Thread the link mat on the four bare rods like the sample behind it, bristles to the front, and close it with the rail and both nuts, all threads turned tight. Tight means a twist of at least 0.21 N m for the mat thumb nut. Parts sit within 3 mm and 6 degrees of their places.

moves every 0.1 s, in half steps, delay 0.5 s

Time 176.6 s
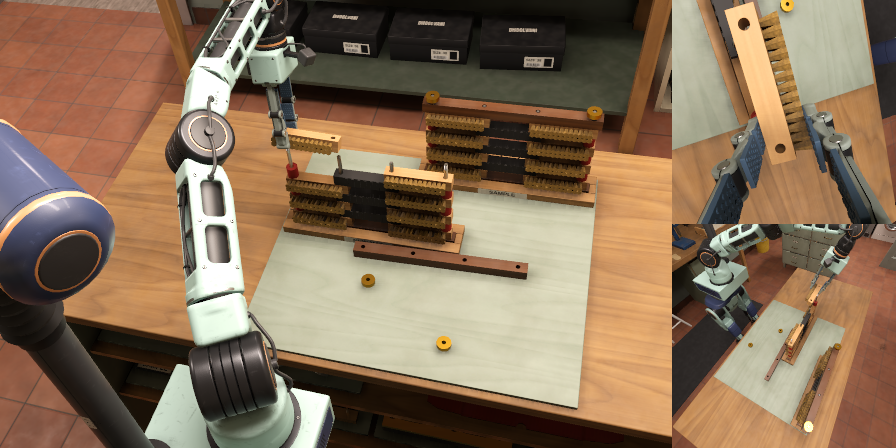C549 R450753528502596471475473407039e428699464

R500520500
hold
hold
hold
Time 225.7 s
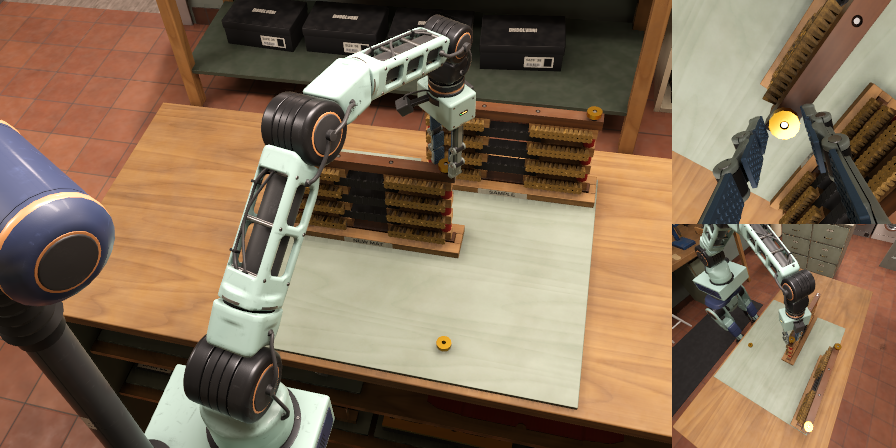C549 R527761508500600500444500583038e471673442

R500500500500616500500
R500500500500614500500
R500500500499614499500e477510517
R500500500499614499500
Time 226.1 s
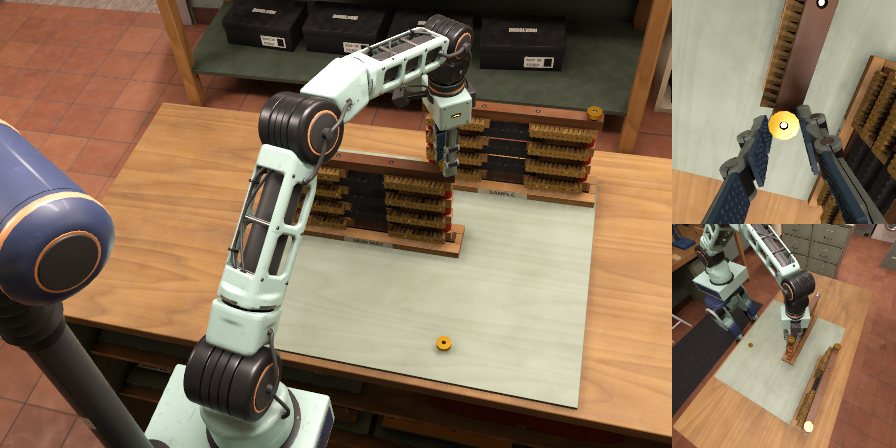C549 R527761508500600500491500600029e468674444

R499500501499616499500
R500500500500616500500
R500500500500614500500e481516515
R500500500500616500500
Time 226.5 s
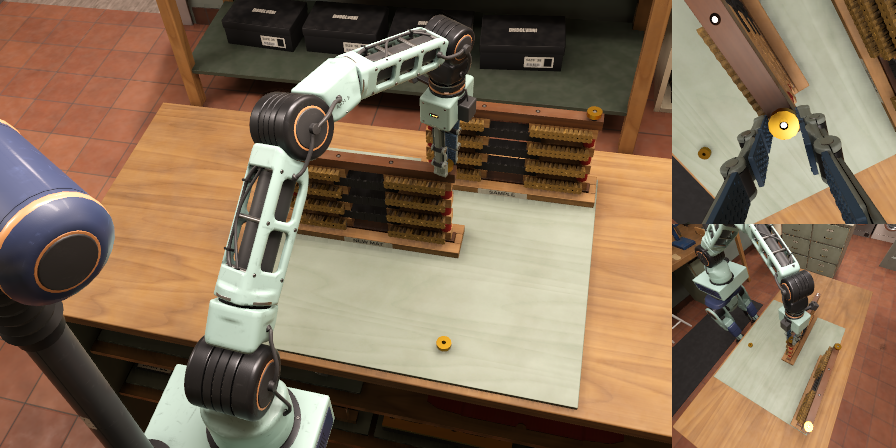C549 R527761508499600500570500571028e464676447

R499500501499614499500
R500498500499616499500
R500498500500612500500
R500498500500604500500e487516515
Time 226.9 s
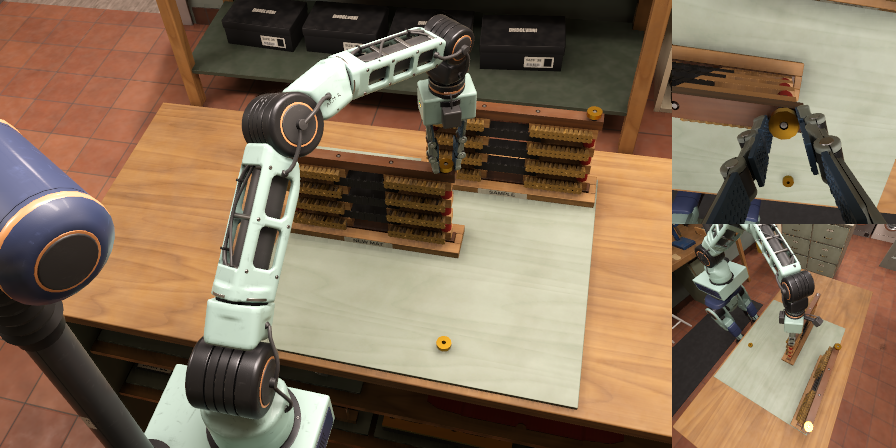C549 R527761508499600500600501491028e461679451

R500498500500588500500
R500498500499568499500
R500498500500554500500
R500498500500546500500
